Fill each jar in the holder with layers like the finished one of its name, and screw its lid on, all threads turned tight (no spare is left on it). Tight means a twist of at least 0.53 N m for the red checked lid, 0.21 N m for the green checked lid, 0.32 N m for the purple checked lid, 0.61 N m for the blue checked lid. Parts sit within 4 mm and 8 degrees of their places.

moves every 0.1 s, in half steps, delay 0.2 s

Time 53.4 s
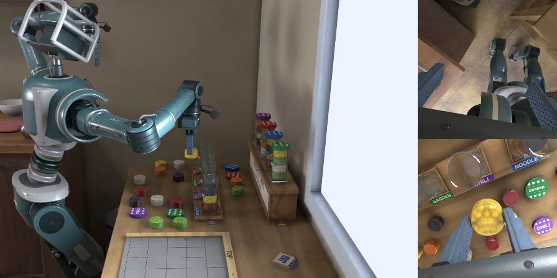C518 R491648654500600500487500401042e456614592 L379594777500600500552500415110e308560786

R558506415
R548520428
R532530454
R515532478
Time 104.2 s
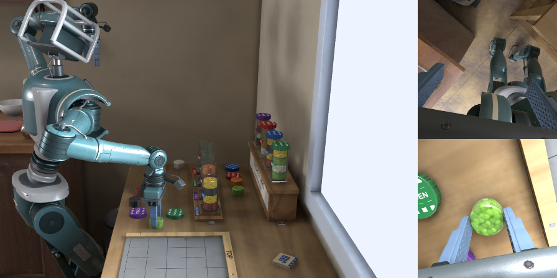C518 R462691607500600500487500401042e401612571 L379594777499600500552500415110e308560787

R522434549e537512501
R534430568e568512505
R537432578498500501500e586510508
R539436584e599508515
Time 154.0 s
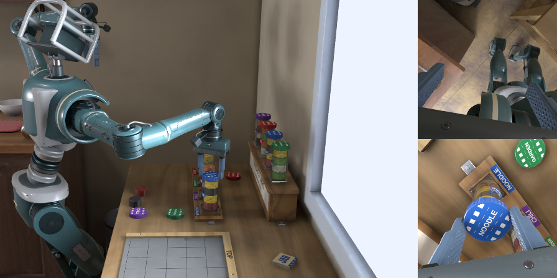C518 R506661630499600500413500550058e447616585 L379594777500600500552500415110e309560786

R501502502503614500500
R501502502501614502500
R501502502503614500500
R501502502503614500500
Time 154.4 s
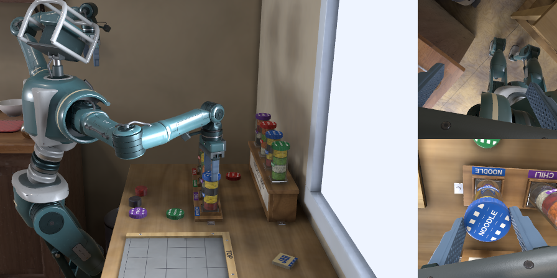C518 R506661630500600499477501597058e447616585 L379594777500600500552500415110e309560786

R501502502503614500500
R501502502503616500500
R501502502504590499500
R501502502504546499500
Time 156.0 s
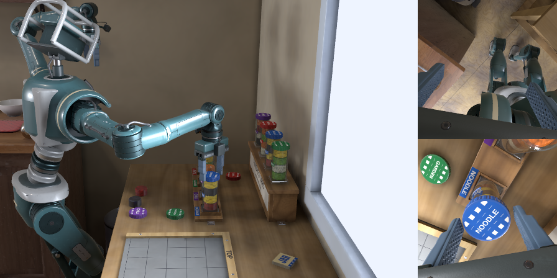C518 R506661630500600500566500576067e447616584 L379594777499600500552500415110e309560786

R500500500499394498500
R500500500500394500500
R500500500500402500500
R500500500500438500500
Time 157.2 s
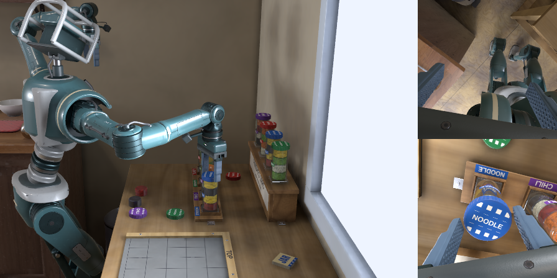C518 R506662630500600500452500587062e447616584 L379594777499600500552500415110e309560786

R500500500500508500490
R500500500500546500490
R500500500500588500490
R500500500501610502500
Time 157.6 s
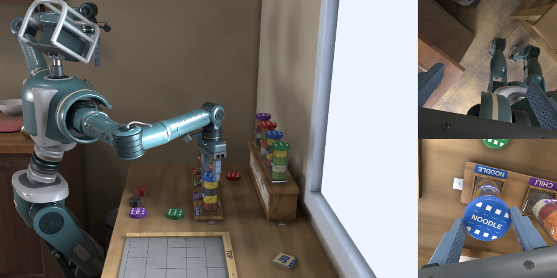C518 R506661630500600500456500590058e447616584 L379594777499600500552500415110e309560786

R500500500501614502500
R500500500501616502500
R500500500501616502500
R501500502501614502500
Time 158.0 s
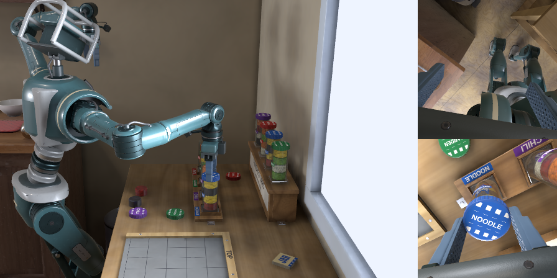C518 R506662630500600500531500595058e447616584 L379594777499600500552500415110e309560786

R501500502503614500500
R501500502503616500500
R501500502503612500500
R501500502503592500500
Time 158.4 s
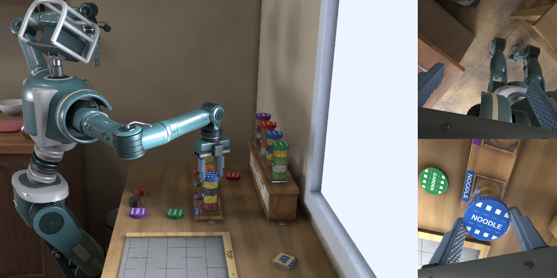C518 R506662630500600499591500542058e447616585 L379594777499600500552500415110e309560786

R501500502503568500500
R501500502502542499500
hold
hold
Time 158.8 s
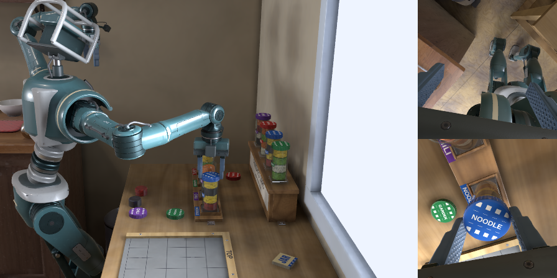C518 R506662630500600500599500488058e447616584 L379594777500600500552500415110e309560786

hold
R503500500502510499514
hold
R501500502500506500500
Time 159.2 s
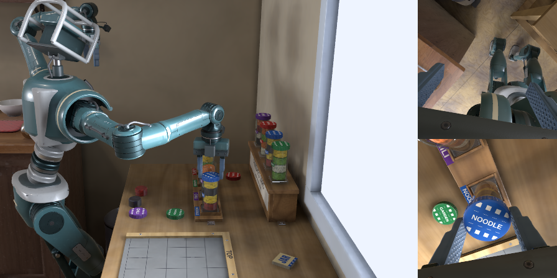C518 R506662630500600500599500485058e447616584 L379594777500600500552500415110e309560786

R500500500
R497488500500498500500
R493466498500490500500
R480450498500474503500
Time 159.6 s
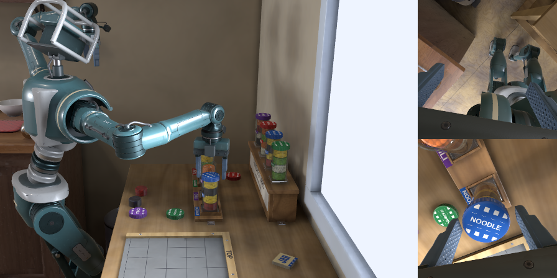C518 R506662630500600500598500482072e447616585 L379594777499600500552500415110e309560786

R459446497499456506500
R435462496499442508500
R411488494499432508500
R398514494502426509500
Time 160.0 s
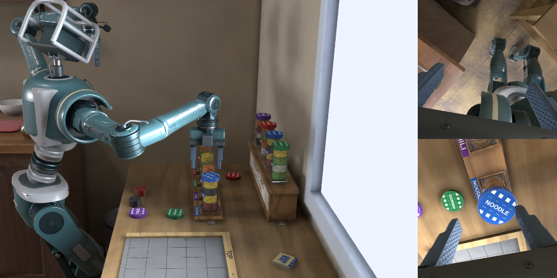C518 R500652630498600500600502505072e446615584 L380594777499600500552500415110e309560786

R395532494503422510500
R398544494504422512500
R399550496506422513500e434486476
R404556495508422514500e439488482
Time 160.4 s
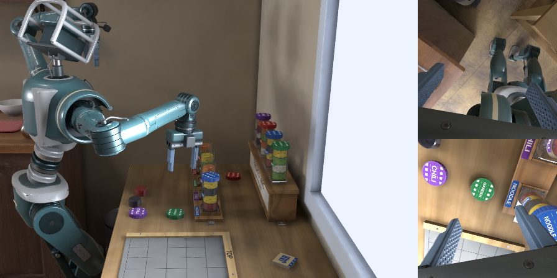C518 R480655629492600498583508556072e434611577 L379594777499600500552500415110e309560786

R408560497510422512500e441490483
R412566496510424512500e450488489
R419572498512424511500e462488494
R433576497512426511500e479488496
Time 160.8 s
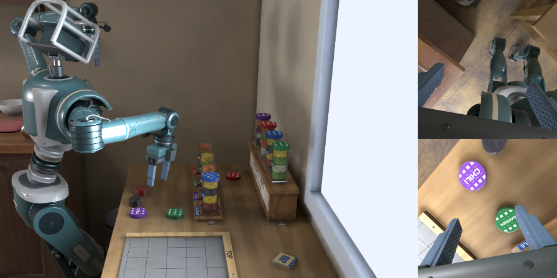C518 R460667628484599497539509592072e421608573 L379594777499600500552500415110e309560786

R449576497512434511500e501494502
R470566498510448510500
R484552500508466507500
R494532499504484502500
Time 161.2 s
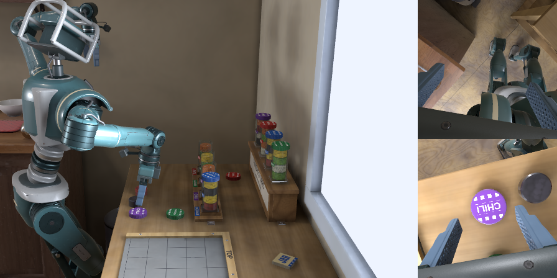C518 R447683627477597495490503599072e416606572 L379594777499600500552500415110e309560786

hold
hold
R500500500500500500500
hold
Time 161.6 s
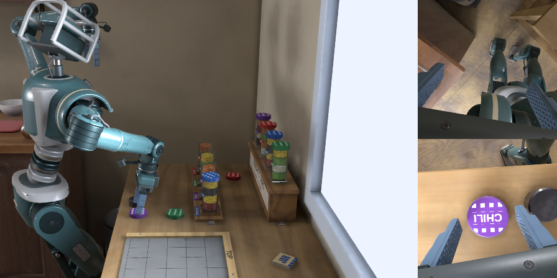C518 R445689627476597495478500598072e419606573 L379594777500600500552500415110e308560787

R503506500
R504514499
R504520499
R503522500
R501518502
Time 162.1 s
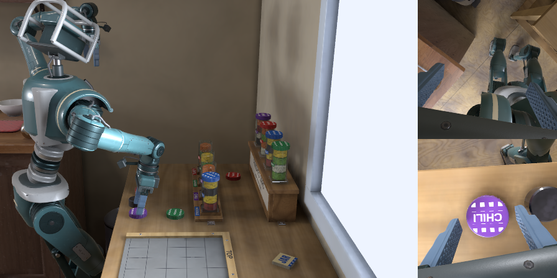C518 R446690627476597495478500598072e420606573 L379594777500600500552500415110e308560787

hold
hold
R500500500
hold
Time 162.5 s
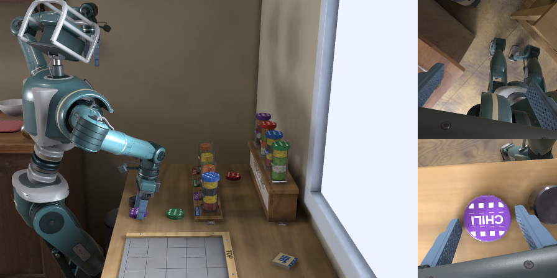C518 R446693627476597495478500598072e422607574 L379594777499600500552500415110e308560787

R500500500500500500460
R500500500500500500460
R500500500500500500460
R500500500500500500460
R500500500500500500490
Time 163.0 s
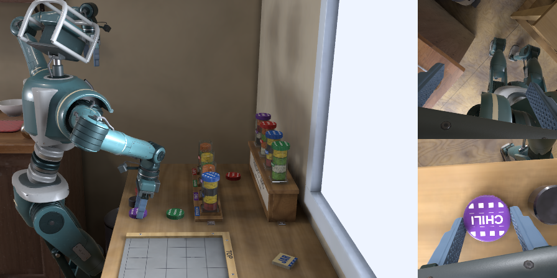C518 R446694627476597495478500598058e422607574 L379594777499600500552500415110e308560787

R500500500500500500490
R503488500500496500490
R504466502502490499500
R513444507503472495500
R526428513506448488500e485508497
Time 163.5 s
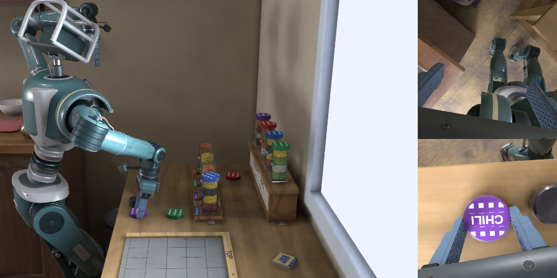C518 R446693627476597494477500597057e422607574 L379594777499600500552500415110e308560787

R540422522504430486500
R551424528503424488500
R559428535500422487500
R566434537497422487500
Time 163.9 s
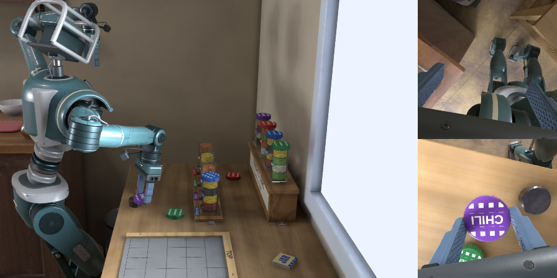C518 R451679630485599491447500585057e420608573 L379594777500600500552500415110e309560786

R570440539494422489500
R572444542492422491500
R573448544488422492500
R575450545485424491500
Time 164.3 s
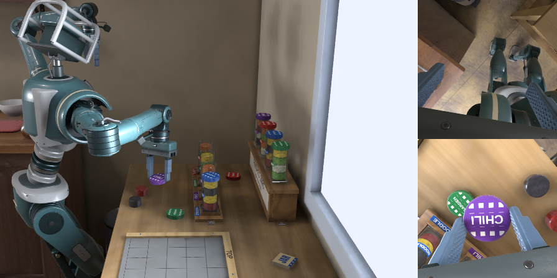C518 R465665637500599486410506544057e433612577 L379594777500600500552500415110e309560786

R577452546484424493500
R579454547482424494500e575512558
R580460549478424495500e567500561 Le500498500
R581466550475426494500e561490564
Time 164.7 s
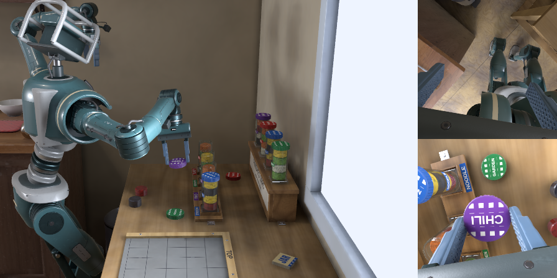C518 R480654647514597480401512489057e451617587 L379594777500600500552500415110e309560786

R577480546473430496500e548490557 Le498500501
R568502540475438497500e535498547
R549520530480452498500e522504531
R527530517486470498500
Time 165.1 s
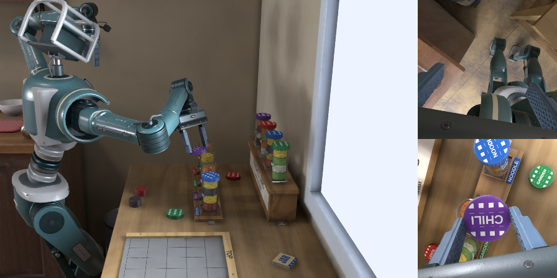C518 R497647657528593475421507439057e463616600 L379594777500600500552500415110e308560787

R509526505493484498500
hold
R500504500500498500500
hold
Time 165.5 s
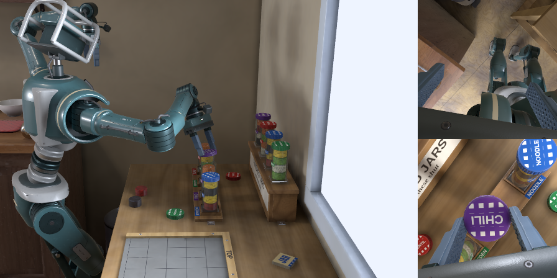C518 R504652661535590473439500421057e467617604 L379594777500600500552500415110e309560786

hold
R499516498
R497532497
R499534498
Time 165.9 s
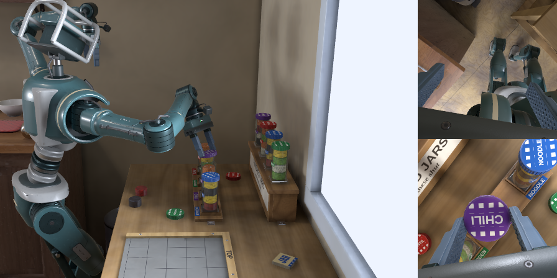C518 R504652661536590473440500420057e466617604 L379594777499600500552500415110e309560786

R500524500501500502500
R505512496
R508504494503500503500
R506502495509500511500
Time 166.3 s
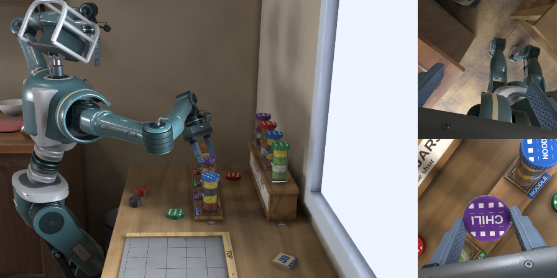C518 R504658661535590473440500420057e466619603 L379594777499600500552500415110e309560786

R503504497512500518500
R500504500515500522500
R498504501515500519500
R498502501510500512500
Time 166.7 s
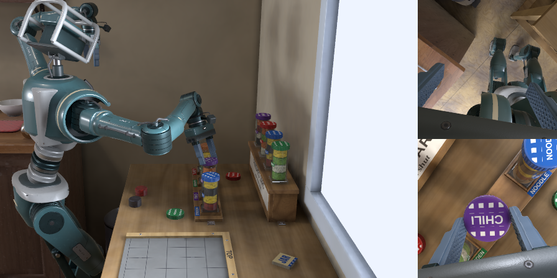C518 R505659660528593478440500420057e465619602 L379594777500600500552500415110e309560786

hold
hold
R500504500
R500508500
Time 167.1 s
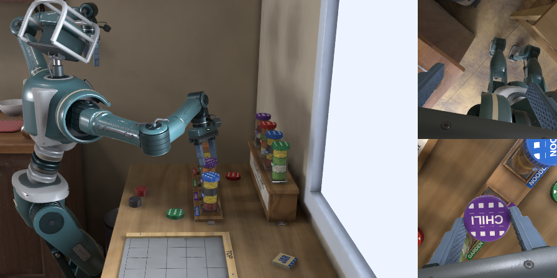C518 R504660660519597485439500420057e464619600 L379594777500600500552500415110e309560786

R502508499
hold
hold
hold
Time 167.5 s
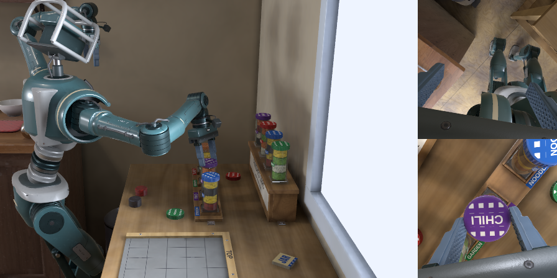C518 R504660660519597485439499420058e464619601 L379594777500600500552500415110e309560786

R500500500500500500500
hold
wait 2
R500500500500500500510
hold
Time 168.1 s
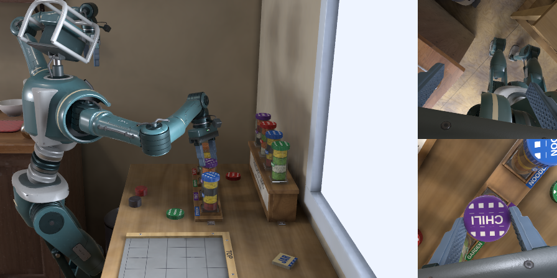C518 R504660660519597484439499420057e464619601 L379594777499600500552500415110e309560786

hold
hold
R500502500501500502500
R500502500505500503500
R502502499510500510500
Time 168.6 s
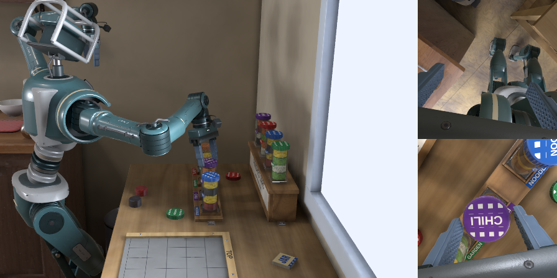C518 R504660660518597484439499420067e464619601 L379594777499600500552500415110e309560786

R502502499513500516500
R500502500515500519500
R498500501514500517500
R500498500511500514500
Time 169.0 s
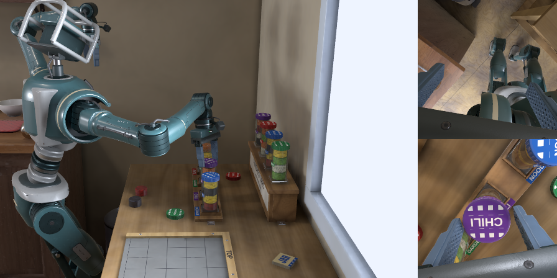C518 R505661660510599492439500420067e463619600 L379594777499600500552500415110e309560786

R500500500509500511500
R500500500506500508500
hold
hold
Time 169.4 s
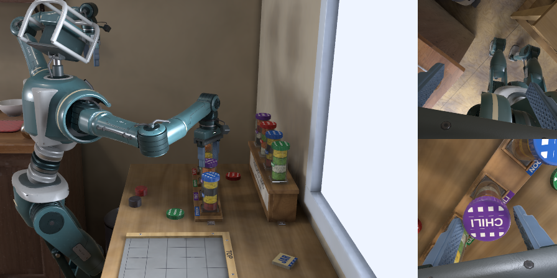C518 R504661660501600500439500420067e462619599 L379594777499600500552500415110e309560786

hold
hold
hold
R500500503
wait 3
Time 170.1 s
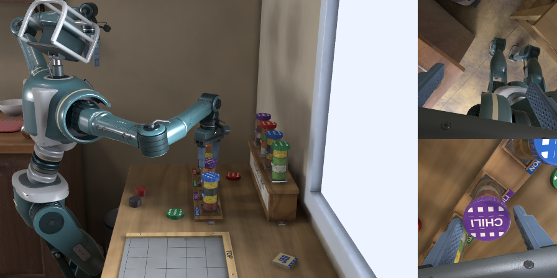C518 R504661660500600500439500420067e462619599 L379594777499600500552500415110e309560786

R500500500500500500460
R500500500500500500460
R500500500500500500460
R500500500500500500490
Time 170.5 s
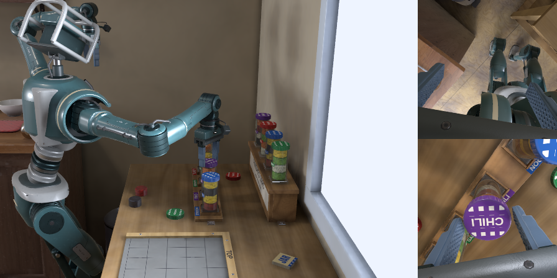C518 R504661660500600500439500420061e463619599 L379594777499600500552500415110e309560786

R500500500500518500490
R500500500500558500490
R502500499501594502500
R502500499500610503500
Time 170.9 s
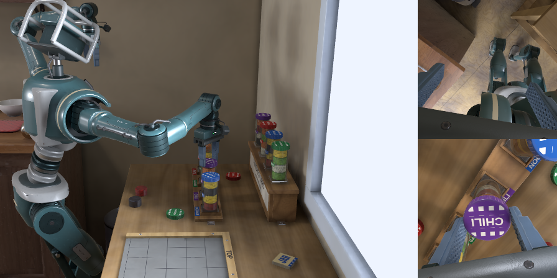C518 R504661660500600500432500427057e463619599 L379594777499600500552500415110e309560786

R500502500500612503500
R500502500500612503500
R500502500501612502500
R500502500501612502500
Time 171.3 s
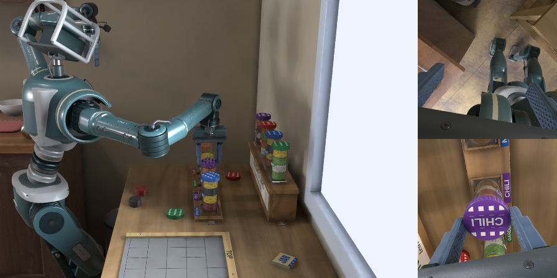C518 R505661660500600500400500495057e463620599 L379594777499600500552500415110e309560786

R500502500501612502500e500496500
R500502500503612503500
R500502500503612503500
R500502500503614503500
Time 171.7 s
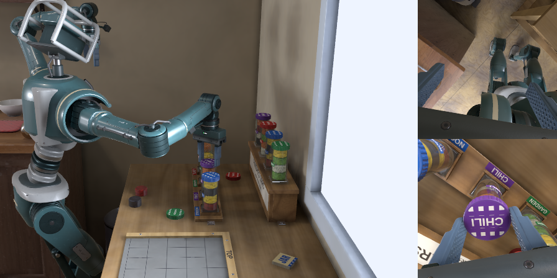C518 R505661660501600499427501568057e463620599 L379594777499600500552500415110e309560787

R500502500503614503500
R500502500501612502500
R498502501503612500500
R498502501503612500500e498492494
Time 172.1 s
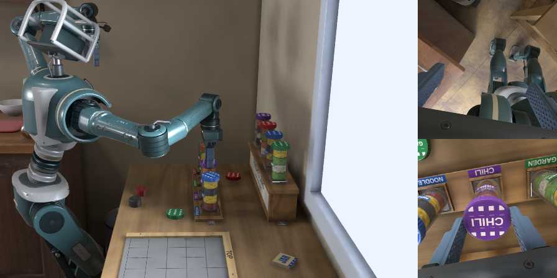C518 R505661660500600499500501600057e463620599 L379594777499600500552500415110e308560787

R498502501503612500500
R500502500503612500500
R500502500503612500500
R500502500503612500500
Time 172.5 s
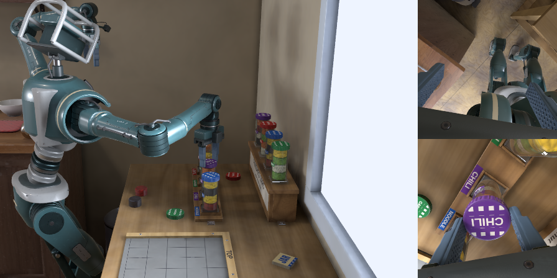C518 R504661660500600499572501570057e463619599 L379594777500600500552500415110e309560786

R501502502503596500500
R501502502502556499500
hold
hold
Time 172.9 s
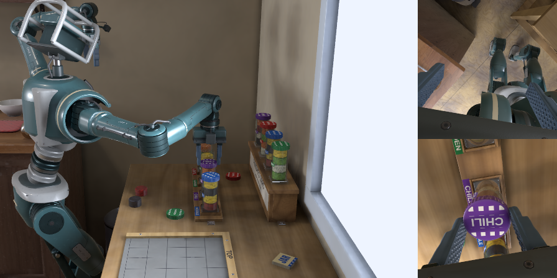C518 R504661660499600500600501506057e463619599 L379594777500600500552500415110e309560786

R500502500502500499510
hold
hold
hold
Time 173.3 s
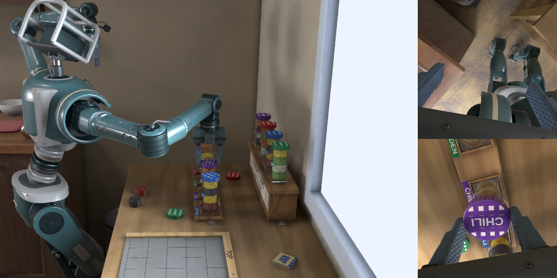C518 R504662660499600500600501502062e463619599 L379594777499600500552500415110e309560786

R500498500500496500500
R501500502500464500500
R503500500500422497500
R502500499500396497500
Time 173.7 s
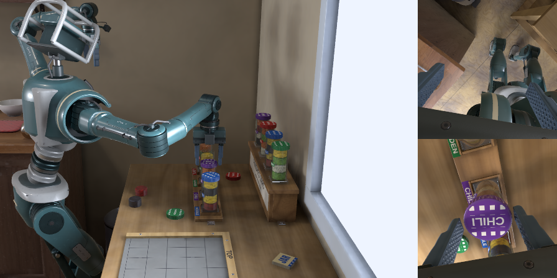C518 R504662660499600500600501506067e462619599 L379594777499600500552500415110e309560786

R500500500499390498500
R500500500499390498500
R501500502500388500500e501496502
R500500500500388500500
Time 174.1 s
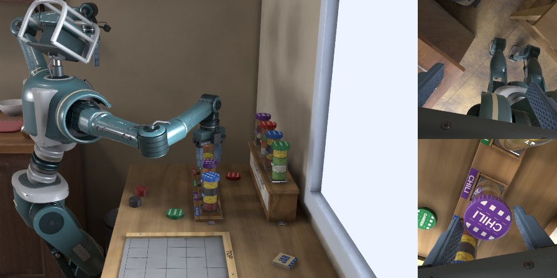C518 R504662660500600500571500571067e462620599 L379594777500600500552500415110e309560786

R501500502499388498500
R500500500500390497500
R501500502502390499500
R500500500500388500500
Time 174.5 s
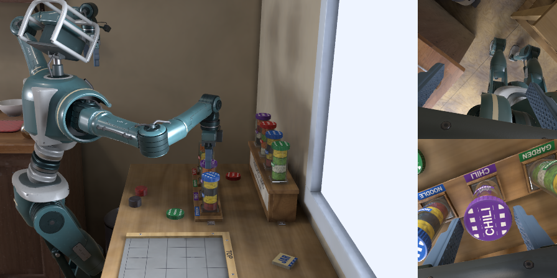C518 R505662660500600500498500600067e463619599 L379594777499600500552500415110e308560787

R500500500499392498500
R500500500499426498500
R500500500500468500500
hold
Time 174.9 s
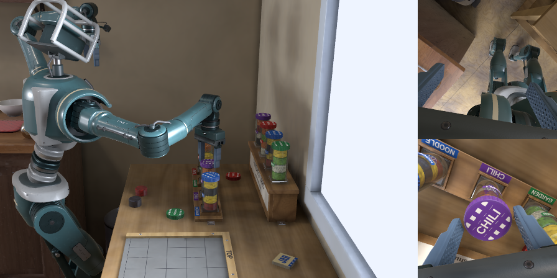C518 R505662660500600500429500571067e463620599 L379594777499600500552500415110e308560787

hold
R500500500500500500460
R500500500500500500460
R500500500500500500460
R500500500500500500460
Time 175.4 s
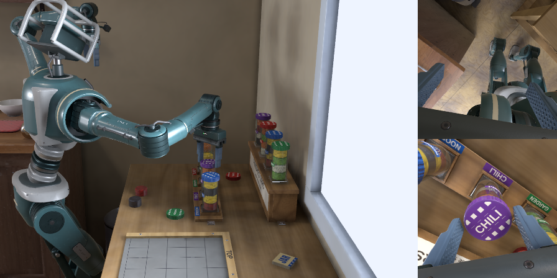C518 R505662660499600500425500566067e463620599 L379594777499600500552500415110e308560787

R500500500500502500490
R500500500500532500490
R502500499500570500490e499490496
R502500499500594500500
